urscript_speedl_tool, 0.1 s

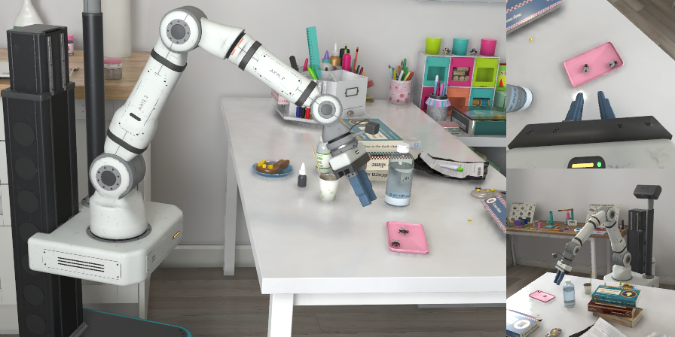R 286 590 1550, 47 85 -25, -47 0 -88, 27. Base. Camera 662, 1 32 95, 100 -4 0

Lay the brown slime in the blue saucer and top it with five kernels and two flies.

speedl(in_tool([0.116, -0.033, 0.120, -0.16, 0.04, 0.26]), a=5)
rq_move(193)
set_base([0.000, 0.000, 0.00])
